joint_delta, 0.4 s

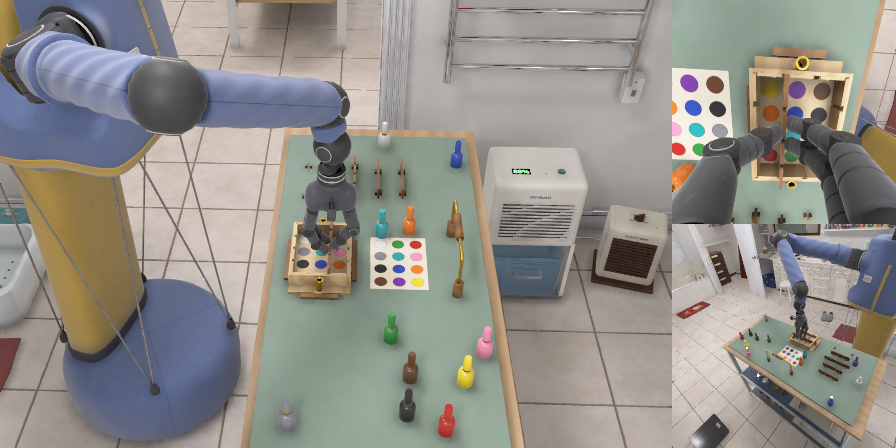R joints 115 33 -127 118 -61 9 -26, 664 -168 78, -3 0 -100, -96 -28 2, 0, tips 0 -12 176, 15 10 178, -15 10 178. Torso joints 691. Base. Camera 1113 -1448 1309, -24 71 -66, 95 32 0

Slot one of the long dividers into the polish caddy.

R485507507497499490494500t500514493i500488495m500488495 B500500500
